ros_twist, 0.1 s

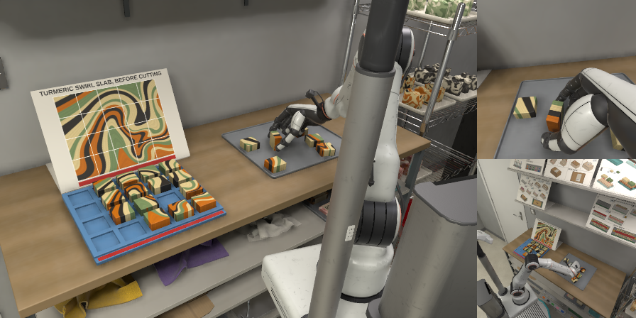R 654 -47 37, 5 61 -79, 100 -9 -1, 46, tips 21 20 177, 21 113 178, 9 62 106, -14 57 94, -30 55 85. Base. Camera -507 507 724, 80 -29 -52, -32 -95 4

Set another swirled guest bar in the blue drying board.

twist: {linear: {x: 0.005, y: -0.031, z: -0.004}, angular: {x: 0.00, y: 0.00, z: 0.04}}
gripper: {position: 0.042}
thumb: {thumb_x: 0.005, thumb_y: 0.031, thumb_z: -0.005}
index: {index_x: 0.005, index_y: -0.032, index_z: 0.000}
middle: {middle_x: 0.000, middle_y: 0.000, middle_z: 0.000}
ring: {ring_x: 0.000, ring_y: 0.000, ring_z: 0.000}
little: {little_x: 0.000, little_y: 0.000, little_z: 0.000}
cmd_vel: {linear: {x: 0.000, y: 0.000}, angular: {z: 0.00}}
